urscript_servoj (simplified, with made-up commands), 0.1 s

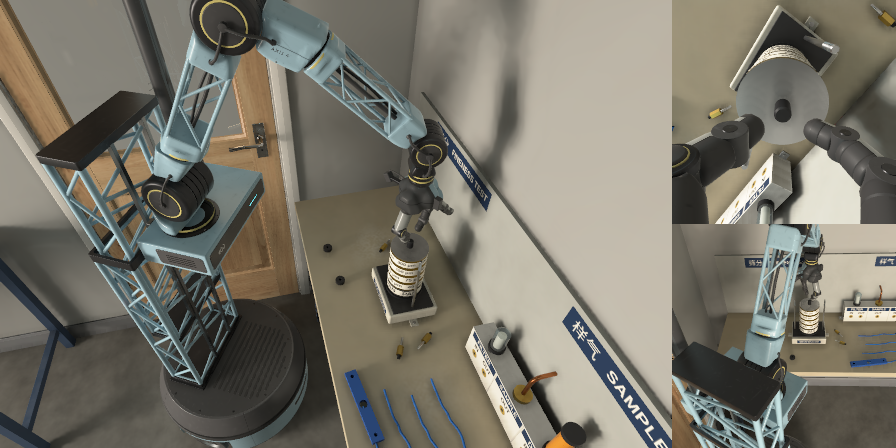R joints 0 24 14 110 -6 47 -44, 653 120 291, 0 1 -100, 49 87 1, 33, tips 0 -29 176, 30 124 157, 0 27 178, -30 121 160. Torso joints 569. Base. Camera 689 -664 1093, -21 67 -71, 96 28 -2
servoj([0.0016, 0.4169, 0.2391, 1.9129, -0.1119, 0.8217, -0.7630])
rq_move(200)
set_thumb([0.000, -0.029, 0.176])
set_index([0.030, 0.124, 0.157])
set_middle([0.000, 0.027, 0.178])
set_ring([-0.030, 0.121, 0.160])
set_torso([0.569])
set_base([0.000, 0.000, 0.0000])

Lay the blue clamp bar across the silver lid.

servoj([0.0015, 0.4153, 0.2394, 1.9112, -0.1114, 0.8285, -0.7628])
rq_move(199)
set_thumb([0.000, -0.030, 0.176])
set_ring([-0.030, 0.125, 0.157])
set_base([0.000, 0.000, 0.0001])
